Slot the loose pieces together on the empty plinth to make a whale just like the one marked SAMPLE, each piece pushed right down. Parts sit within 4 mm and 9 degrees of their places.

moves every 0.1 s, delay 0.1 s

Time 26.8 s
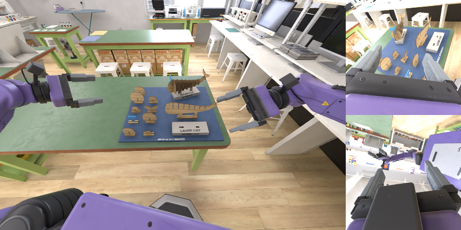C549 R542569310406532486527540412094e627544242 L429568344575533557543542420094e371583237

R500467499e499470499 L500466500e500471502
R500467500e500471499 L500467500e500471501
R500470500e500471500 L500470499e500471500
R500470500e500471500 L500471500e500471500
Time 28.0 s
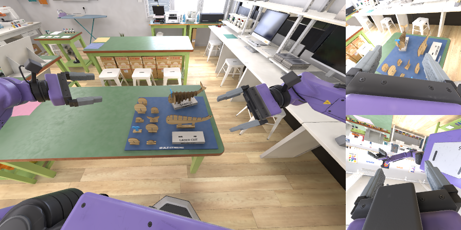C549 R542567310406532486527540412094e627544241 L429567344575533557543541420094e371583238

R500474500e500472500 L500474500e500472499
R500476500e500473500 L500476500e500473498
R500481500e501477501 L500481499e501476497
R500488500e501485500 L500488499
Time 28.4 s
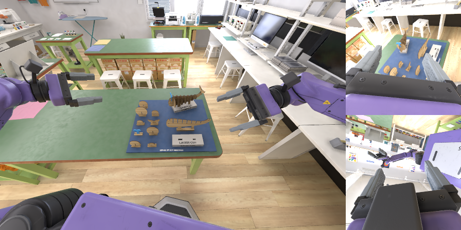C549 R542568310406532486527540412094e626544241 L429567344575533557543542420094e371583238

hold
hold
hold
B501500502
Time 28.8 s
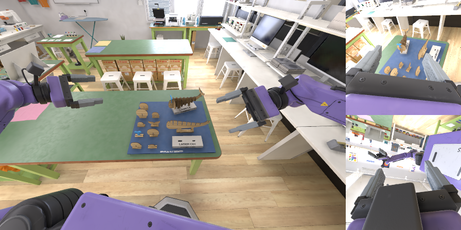C549 R542569310406532486527540412094e627544242 L429568344575533557543541420094e371583237

B507500510
B516500525
B526501541
L499502505 B534502555
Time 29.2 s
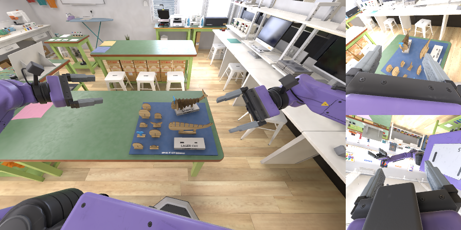C548 R542569311406532486527540413094e627544243 L429568344575532557543542420094e371584239

L498502504 B540502564
R498500502 B544503569
B546503573
B546503572
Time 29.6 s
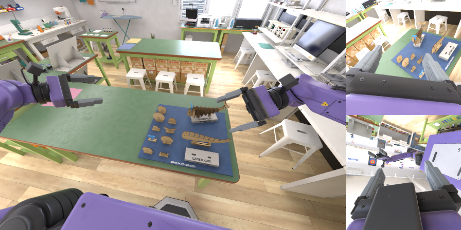C549 R542569310406532486527540412094e626544241 L429568344575533557543541420094e371583237

R499500500 B542503566
B537502558
B529502545
B520501530
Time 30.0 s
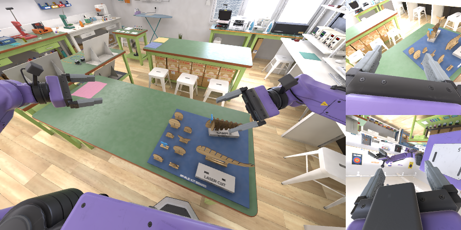C549 R541569310407532485527539412094e626544241 L428568344575533557543541420094e371583236

L501498497 B510501515
R502498496 L502498497 B503500498
B500500483
B499500468
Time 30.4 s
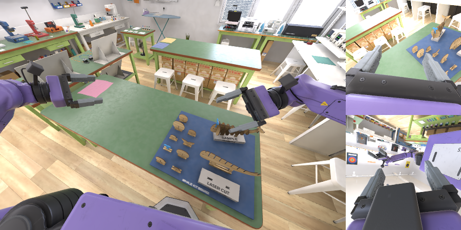C549 R542569310407533485527540412094e627544243 L429568344575533557543541420094e371583236

L502500501 B500500454
L502500502 B500500442
R502500500 B500500433
L502500500 B500500428
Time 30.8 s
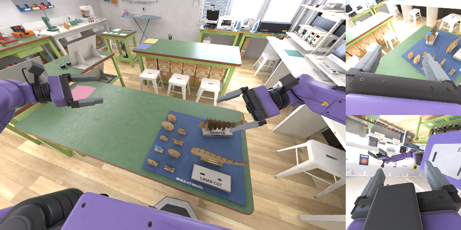C549 R542569310407532486527540412094e626544245 L429568344575533557543541420094e371583234

B500500426
B500500429
L500500500 B500500435
R499500500 B500500444
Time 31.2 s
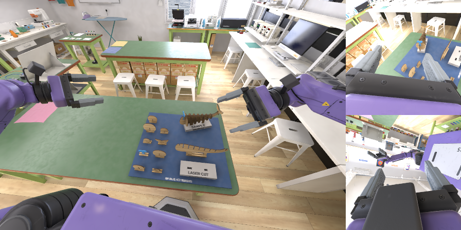C549 R542569310406532486527540412094e626544244 L429568344575533557543542420094e370583235

B500500455
L499499499 B500500469
R499500500 L498499499 B500500484
R498500500 L497500499
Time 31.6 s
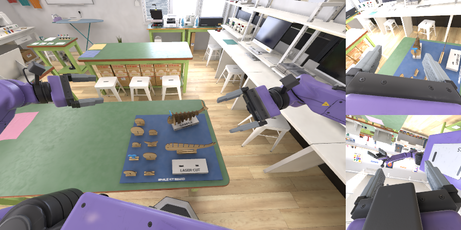C549 R542569310406532486527540412094e627544241 L429568344575533557543542420094e371583238

hold
hold
hold
hold
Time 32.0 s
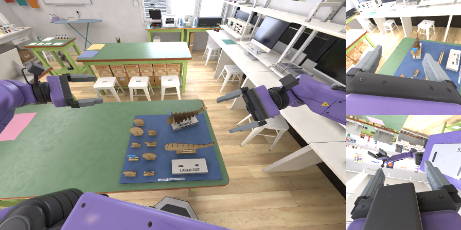C549 R542569310407532486527540412094e627544241 L429568344575533557543541420094e371583237

hold
hold
L502498501501501499500
L505494502503502497500
L509489504505503494500e499498503
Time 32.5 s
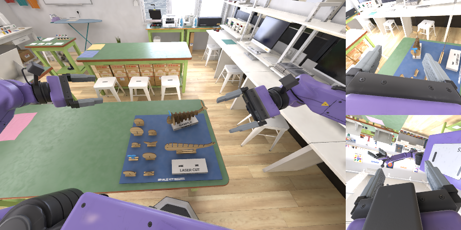C549 R542569310406532486527540412094e627544242 L429568344575532557543542420094e371583237

L511485507507503491500e499497505
L512481510509503489500e499496508
L512477513510503486500e498496508
L511474516512501484500e499496512
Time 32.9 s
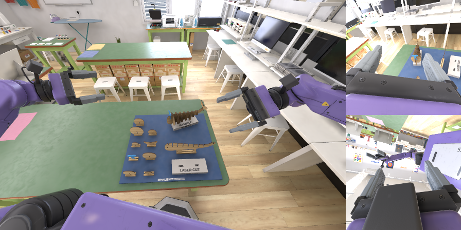C549 R542569310406532486527540412094e627544242 L432564346580522556544543421094e371583239

L508473521512499482500e499496514
L504473527512495481500e499495516
L497476534511490481500e499495516
L490482541509486482500e499494518
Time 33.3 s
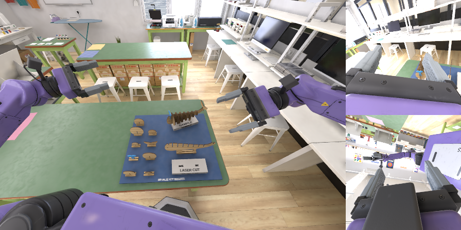C549 R542569310406532486527540412094e627544242 L435555353582499558552544427094e370581244

L483492547505481483500e499494517
L477505553500477486500e500495519
L474522557494474490500e501497522
L471541558488472495500e501496523
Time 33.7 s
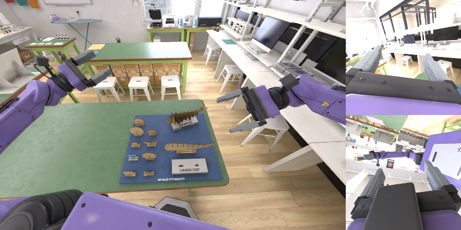C549 R542569310406532486527540412094e627544241 L431551367568480570572537442094e370579250

L472561555481472501500
L475581548473474506500e503494523
L480597537467478512500e503494523
L487609523462485516500e504495524
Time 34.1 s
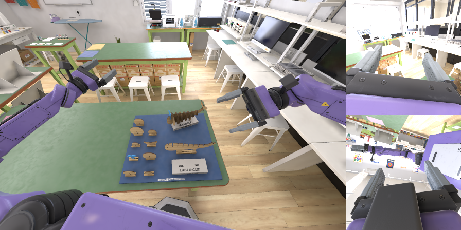C549 R542569310406532486527540412094e627544241 L422567385543492590588527461094e370578257

L495614507459493520500e505496525
L503615491457501521500
L511611475456509521500
L518603461456516519500
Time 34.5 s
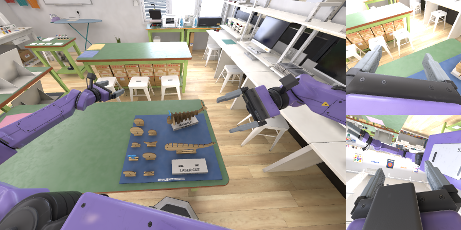C549 R542569310406532486527540412094e627544241 L419598391529532590588527462094e372576265

L525591448457522515500
L530577439459527509500
L532562435462531504500
L530545440468532501500
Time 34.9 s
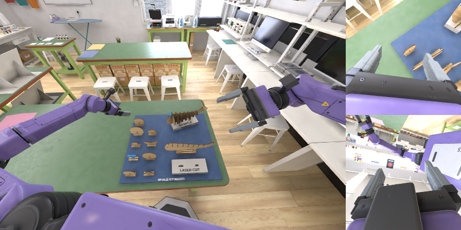C549 R542569310406532486527540412094e627544241 L426635376532579552571516432094e374576272

L523528455477532499500
L512516475487530500500
L502507495495527501500
L496502508501524502500
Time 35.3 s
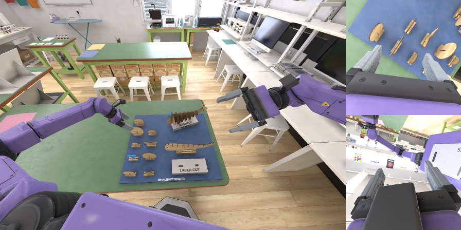C549 R542569310406532486527540412094e627544242 L434647360543589513543493410094e377576279

L494500513504522501500
L495499514505519501500
L496498512505516501500
L497498510504513501500
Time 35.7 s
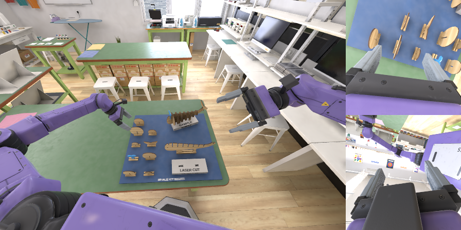C549 R542569310406532486527540412094e627544241 L433648363544590504518495402094e380575285

L498498508504509500500
L499499505503506500500
hold
L499500501500502500500
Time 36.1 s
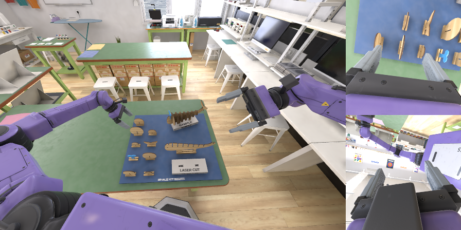C549 R542569310406532486527540412094e627544241 L432647366544590502506499400094e382575288

hold
hold
hold
R499502501500500499494 L500501500500500500470
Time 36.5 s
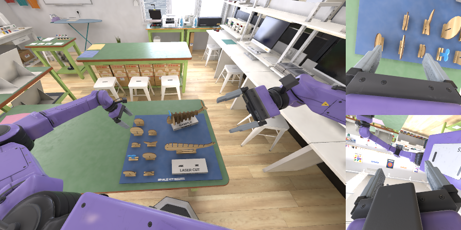C549 R542569310406532486527540412094e627544242 L432647366544590501504500400094e382575289

R492511507499502496500 L500509500
R484524514497504491488 L500518500501500500460
R477540520496507487500 L500524500501500500476
R473552524495509483491 L500525501
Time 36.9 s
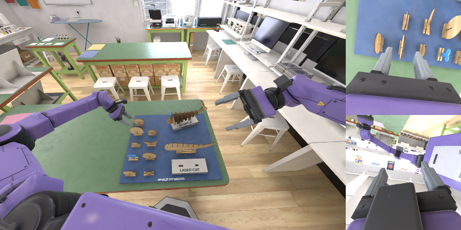C549 R540572312408536487527538412080e625543244 L432649366544590501504500400046e382575289

R473560525494510481500 L500518500
R475564523494510480492 L500509500
R478566522494510480500
R480567520494511479491
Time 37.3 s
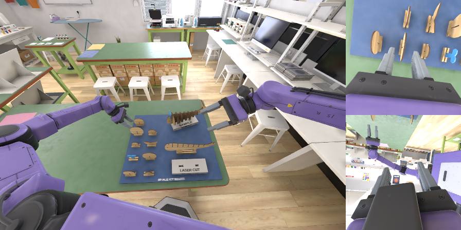C549 R531590320415553492525526407063e617537254 L432656366544590502504500400040e384577290

R481568519495511479500
R483569518495511479492e456493538
R485570516495510479500
R487571515494510480494
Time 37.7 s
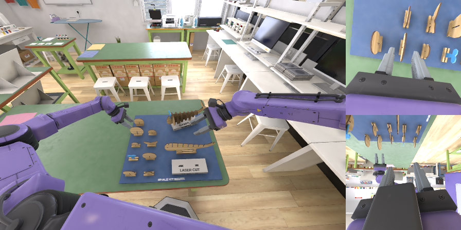C549 R524612326429570497519515403046e604533267 L432656366544590502504501400040e384577290

R490571512494511480500
R492570510495511480500
R495561507496509482500
R497549504497507485500
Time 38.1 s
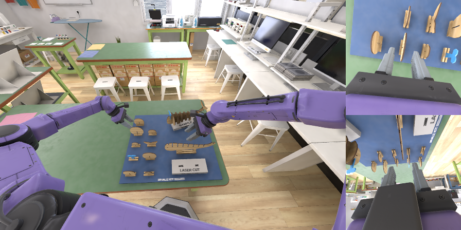C549 R521632330444583498512505401040e586534279 L432656366544590502504501400040e383577290

R500531502498505491500
R501516501
hold
hold
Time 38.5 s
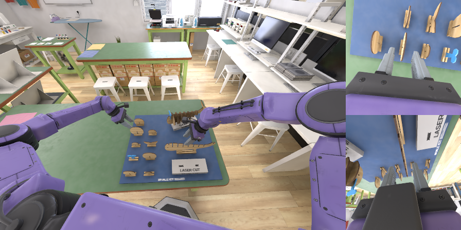C549 R520648331457590498505500400040e575537284 L432656366544590502504501400040e384577290

hold
hold
R500509499500500499494
R500518498500500499483
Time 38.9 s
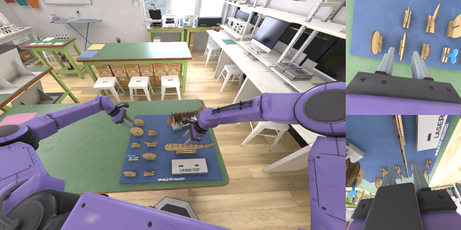C549 R520649332457590498504500400040e575537285 L432656366544590502504501400040e384577290

R499527498
R499529498500500500491
R499528499
R500523499
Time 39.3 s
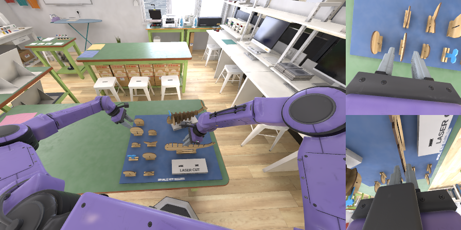C549 R520656331458591498504500400014e574542287 L432656366544590502504501400040e384577290

R500515500
hold
hold
R500500500500500500486
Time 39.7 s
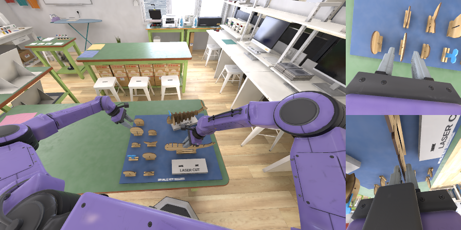C549 R520662331458591498504500400014e573546289 L432656366544590502504501400040e384577290

hold
hold
hold
R500498500
R500487500
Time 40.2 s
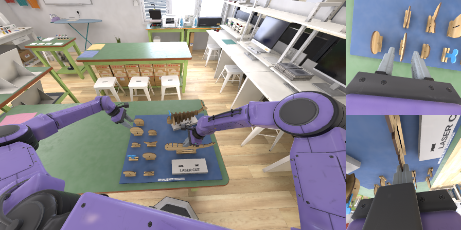C549 R520662331458591498504499400003e573546290 L432656366544590502504501400040e384577290

R500474497
R501465484
R501465468
R502476452e514467477
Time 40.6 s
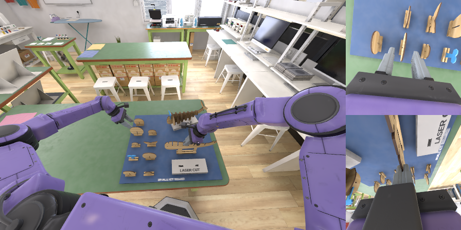C549 R520654329458591498504500400003e574541287 L432656366544590502504500400040e384577290

R502489444e514475480
R503501447e512485486
R502507458
R501507474
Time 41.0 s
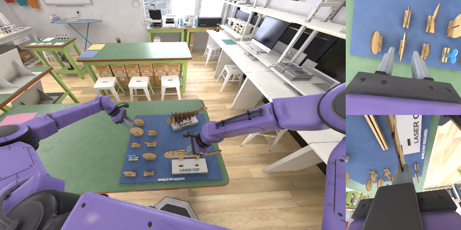C549 R520650312458591499504500400003e578532280 L432656366544590502504501400040e384577291

hold
hold
hold
hold
R501505499
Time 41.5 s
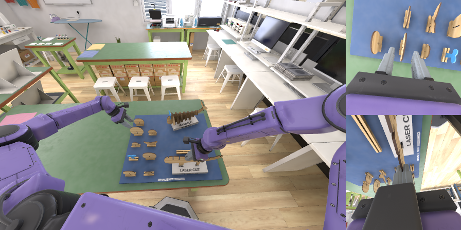C549 R521652307458591498504500400003e578531279 L432656366544590502504501400040e384577290

R501510499500499500500
R501515500
R500517500
R500516500
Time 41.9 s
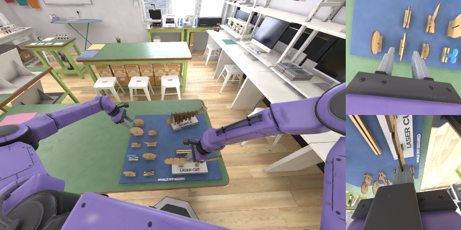C549 R521655307458591498505499400003e578533281 L432656366544590502504501400040e384577290

R500515499
R500510500
hold
hold
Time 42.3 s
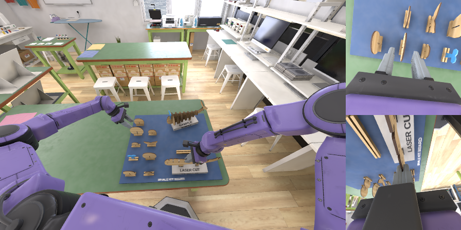C549 R520659307458591498505499400003e578537284 L432656366544590502504501400040e383577290

hold
hold
L500509500500500500494
L500519499500500500484
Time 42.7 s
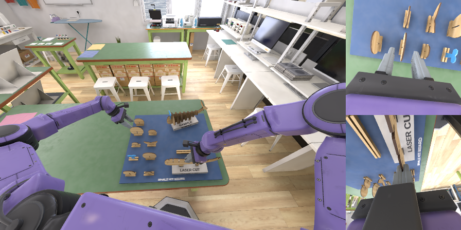C549 R521659307458591498505500400003e578537284 L432656366544590502504501400040e384577290

L500527498
L500530498500500500490
L500528499
L500524499
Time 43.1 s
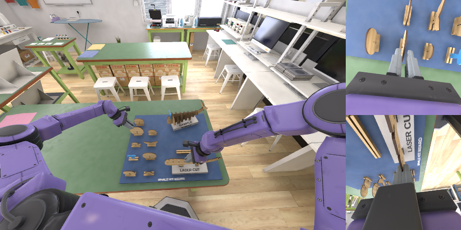C549 R521659307458591498505499400003e578537284 L432663366544590502504500400014e385579292

L500516500
hold
hold
R500502499501500500513 L500500500500499501486
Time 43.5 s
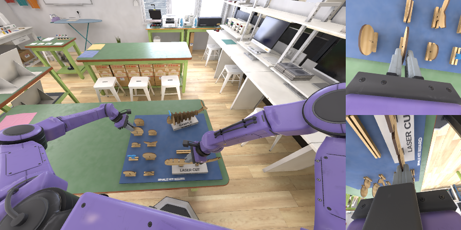C549 R521659307458591498505499400003e578537284 L432669366544590502504500400014e386581293

L500500500
hold
L500500500500500500500
R501497500 L500498500
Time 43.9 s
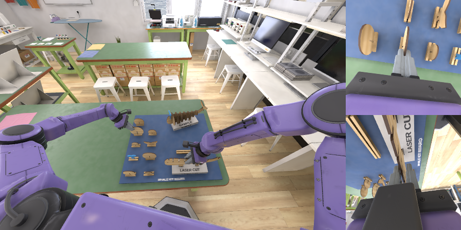C549 R521660307458591498505500400016e578537284 L432669365543590502504500400003e386581293

R503485501 L501486499
R507469501500500500503 L505472497500498500500
R512452500 L518465490500491500500
R518443498500500500507 L532466482500483500500
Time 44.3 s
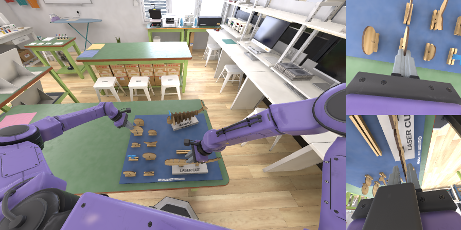C549 R522656307458591498505500400019e579534281 L432666365543590502505500400003e385579292

R532446496 L543468478500477500500
R546456495499500500507 L548469478500475499500
R559468494 L550468480500474499500
R566478493499500500506e541491460 L550468481500474499500
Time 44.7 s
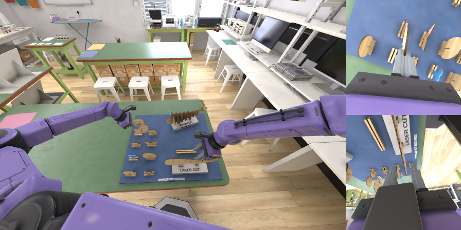C549 R533637307458591499504501400033e586522268 L446654359541590513530501405003e381576286

R569485493 L550468480500474499500
R570490492499500500507 L549468478500474499500
R571494492 L548470475500474499500
R571496492499499500507 L546472473500474499500
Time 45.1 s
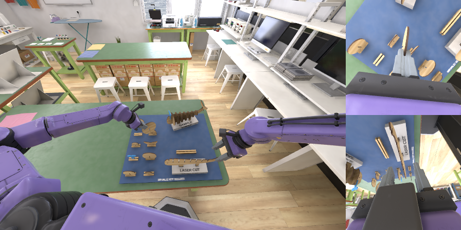C549 R552632305458591499504500400046e598520255 L460645353537590524553501415003e380574285

R572498492 L545474471500474500500
R572499492500500499507e525509473 L544476467500474500500
R573501492e523511475 L542479463500474500500e525489530
R572502492500500499506e522513479 L541482460500474499500e531489534
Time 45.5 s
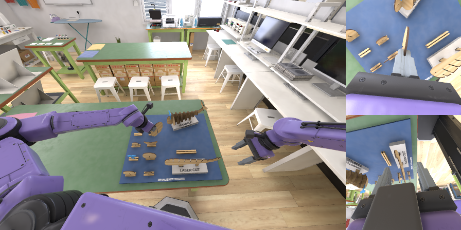C549 R578631302457590499505500400060e608522245 L477635342527590534578501437003e384570291

R572503491e520514483 L538484456500474499500
R571504492499500499504e518515487 L536487454500474499500
R563505493 L533490451500474500500
R551504494 L531493449500474500500
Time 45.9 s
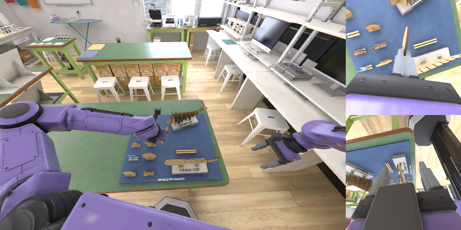C549 R598631300457590499505501400070e615526238 L488631330518590540591500459003e396566303

R533503495 L529496447499474500500
L526498446499474500500
L521500451499477500500
R501500500 L516500460500482500500
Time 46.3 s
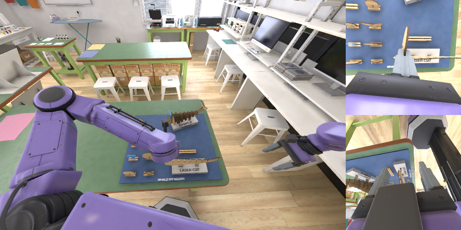C549 R611632298458591498504500400070e618529237 L498629313505590544599500487003e417561314

L510501474500489500500
hold
hold
hold
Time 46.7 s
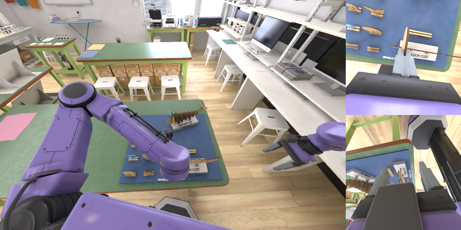C549 R611632298458591498504500400070e618529237 L502629302498590544600500503003e432560318

hold
hold
L499505500
L499512499
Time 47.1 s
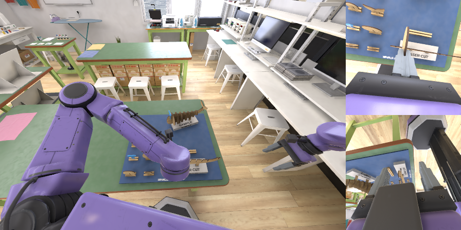C549 R611632298458591498504500400070e618529237 L502629302498590544600500504003e432560318

L499522500
L499528500
L500533500
L500534500
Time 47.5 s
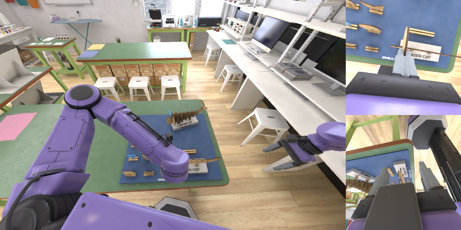C549 R611632298458591498504500400070e618529237 L502636302498590544600500504003e433563319

L500531499
L500528499500500499500
L499529499
L499532500
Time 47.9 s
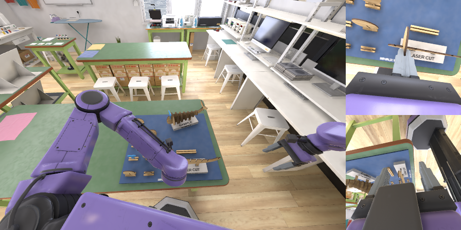C549 R611632298458591498504500400070e618529237 L502646302498590544600500504003e435569320

L500531500
L500526500
L500517499
hold
